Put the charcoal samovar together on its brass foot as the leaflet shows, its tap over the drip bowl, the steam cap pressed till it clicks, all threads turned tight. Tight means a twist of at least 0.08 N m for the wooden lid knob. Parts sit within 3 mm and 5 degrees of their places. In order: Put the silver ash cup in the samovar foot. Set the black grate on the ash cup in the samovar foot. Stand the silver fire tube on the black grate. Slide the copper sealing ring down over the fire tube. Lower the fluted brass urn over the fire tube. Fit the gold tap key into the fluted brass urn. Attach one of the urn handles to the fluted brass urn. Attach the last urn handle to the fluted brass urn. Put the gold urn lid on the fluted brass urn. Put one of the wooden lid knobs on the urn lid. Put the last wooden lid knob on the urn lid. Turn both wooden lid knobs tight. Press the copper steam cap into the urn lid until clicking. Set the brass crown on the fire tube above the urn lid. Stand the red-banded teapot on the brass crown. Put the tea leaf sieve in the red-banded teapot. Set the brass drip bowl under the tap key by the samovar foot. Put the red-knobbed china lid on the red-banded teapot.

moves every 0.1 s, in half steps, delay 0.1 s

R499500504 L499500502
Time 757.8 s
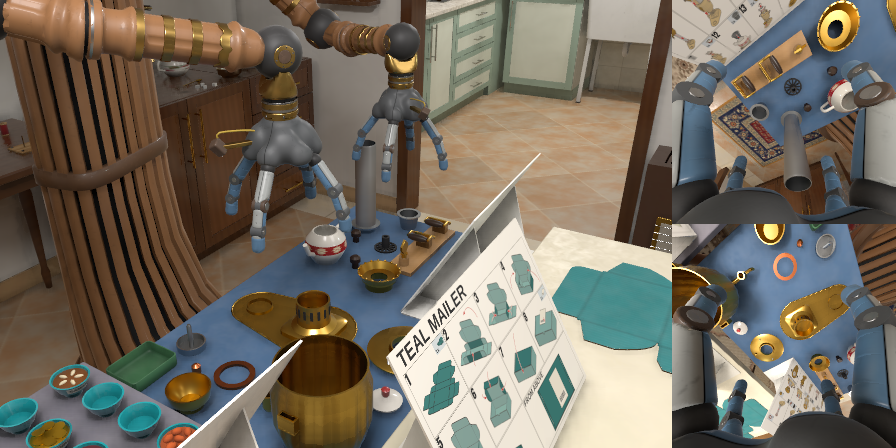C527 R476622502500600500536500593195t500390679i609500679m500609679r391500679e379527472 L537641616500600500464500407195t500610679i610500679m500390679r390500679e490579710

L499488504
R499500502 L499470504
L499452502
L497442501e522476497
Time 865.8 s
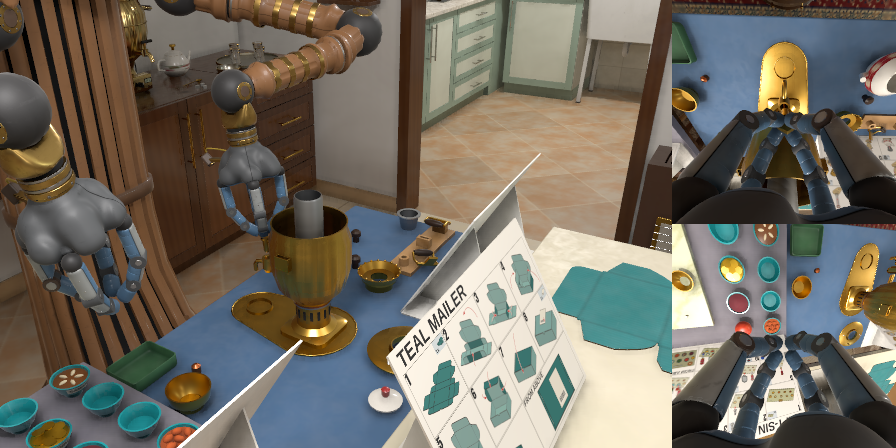C527 R422617432514597521597482516013t500484679i516500679m500516679r484500679e311556447 L459649544513599491479511597008t500514678i513501678m499487679r486499678e513568632

hold
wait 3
L498510499503500499500t499493495i490493494m508510494r508507495
L497520497503498497500
L497524497
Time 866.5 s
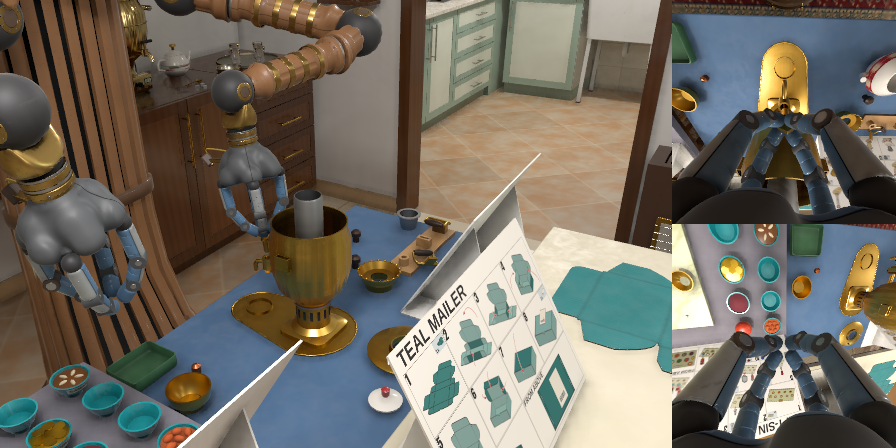C527 R422617432514597521597482516013t500484679i516500679m500516679r484500679e311556447 L459650544513599492479511597008t500514678i513501678m499487679r486499678e512568632

L501522498
L502522501
L504522501
L502522501
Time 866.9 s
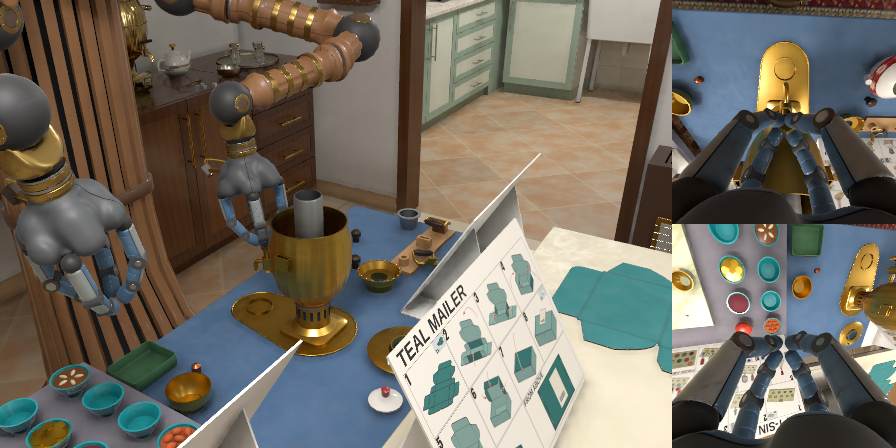C527 R422617432514597521597482516013t500484679i516500679m500516679r484500679e311556447 L459655543514599493478510597008t500514677i513501678m499487678r486500677e511571630

L502518501
L501510503
hold
hold
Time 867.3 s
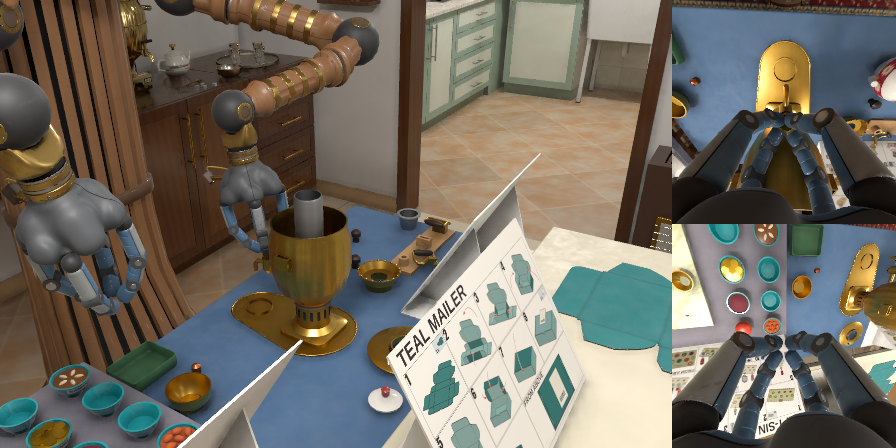C527 R422617432514597521597482516013t500484679i516500679m500516679r484500679e311556447 L460658542514599493478510597008t500514677i513501678m499487678r486499677e511573630

L499504502t500496498i495496497m504505497r504504498
Lt500501500i499500500m500501500r501500500
Li501500500m500499500r499500500
Lt500502500i502500500m500498500r498501500
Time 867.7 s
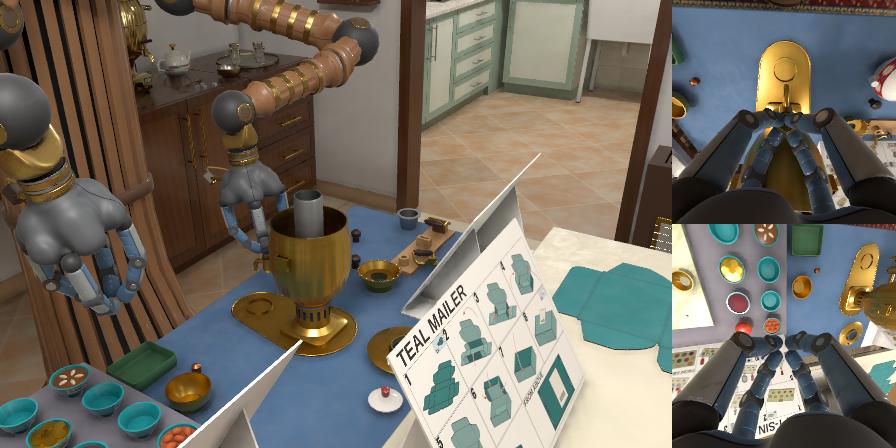C527 R422617432514597521597482516013t500484679i516500679m500516679r484500679e311556447 L460658542514599493478510597010t500515678i514502678m498486679r485499678e511573630

L499500504t500502500i503499500r498501500
Lt500503500i503499500m501497500r497501500
Li503499500
Lt500501500m501498499r498501499
Li501500500
Lt500499500
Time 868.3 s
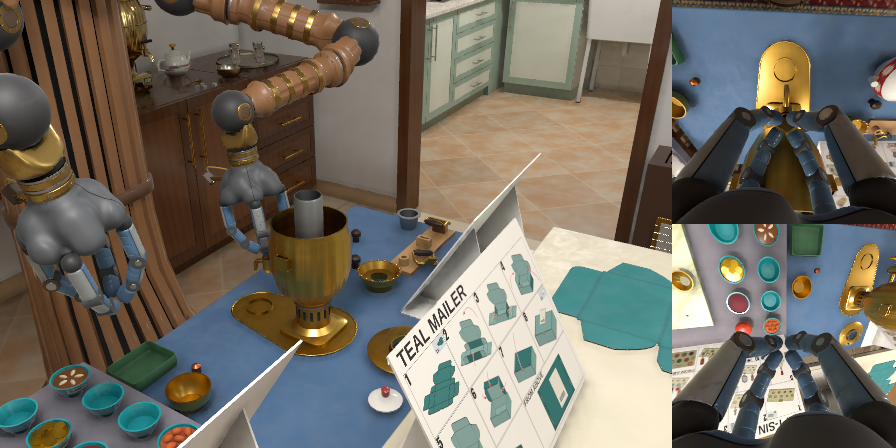C527 R422617432514597521597482516013t500484679i516500679m500516679r484500679e311556447 L460658542514599493478510597016t500518678i517501678m498483679r482499678e511573630

L497488503
L494466504m500500501r501500500e503474490
L494454511503504499500t500505501i506500501m501494501r496500501
L494456517505510497500t500506501i507499501r495500501
